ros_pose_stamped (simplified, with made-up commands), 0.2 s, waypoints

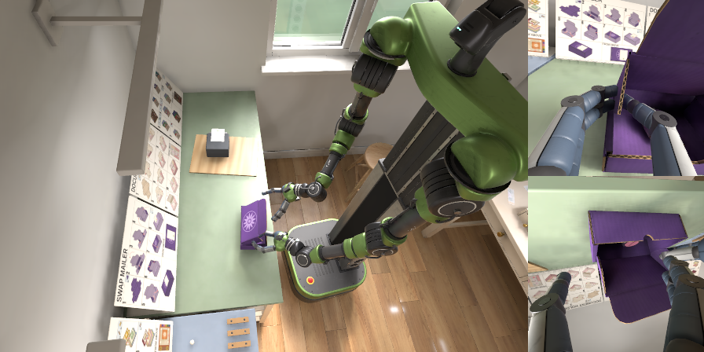R 401 -125 114, 83 13 -55, -9 99 11, 126, tips 0 -74 146, 12 73 147, -12 74 147. L 506 23 82, 95 -24 -19, -24 -97 4, 0, tips 0 9 144, 12 -4 144, -12 -6 145. Base. Camera 659 457 1387, -18 -50 -85, -97 24 6
right_pose: {position: {x: 0.4012, y: -0.1248, z: 0.1136}, orientation: {x: -0.012, y: 0.879, z: 0.067, w: 0.471}}
right_gripper: {position: 0.1261}
right_thumb: {thumb_x: 0.0000, thumb_y: -0.0743, thumb_z: 0.1456}
right_index: {index_x: 0.0115, index_y: 0.0732, index_z: 0.1469}
right_middle: {middle_x: -0.0115, middle_y: 0.0739, middle_z: 0.1465}
left_pose: {position: {x: 0.5056, y: 0.0229, z: 0.0815}, orientation: {x: 0.766, y: -0.082, z: 0.630, w: 0.092}}
left_gripper: {position: 0.0000}
left_thumb: {thumb_x: 0.0000, thumb_y: 0.0092, thumb_z: 0.1436}
left_index: {index_x: 0.0115, index_y: -0.0042, index_z: 0.1442}
left_middle: {middle_x: -0.0115, middle_y: -0.0064, middle_z: 0.1454}
base: {forward: 0.0000, left: 0.0000, turn_left: 0.000}

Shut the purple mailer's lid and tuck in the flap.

right_pose: {position: {x: 0.3994, y: -0.1230, z: 0.1256}, orientation: {x: -0.062, y: 0.924, z: 0.054, w: 0.374}}
right_thumb: {thumb_x: 0.0000, thumb_y: -0.0745, thumb_z: 0.1460}
right_index: {index_x: 0.0115, index_y: 0.0736, index_z: 0.1471}
right_middle: {middle_x: -0.0115, middle_y: 0.0735, middle_z: 0.1464}
left_pose: {position: {x: 0.5053, y: 0.0227, z: 0.0800}, orientation: {x: 0.767, y: -0.084, z: 0.629, w: 0.091}}
left_thumb: {thumb_x: 0.0000, thumb_y: -0.0050, thumb_z: 0.1366}
left_index: {index_x: 0.0115, index_y: 0.0115, index_z: 0.1355}
left_middle: {middle_x: -0.0115, middle_y: 0.0041, middle_z: 0.1406}
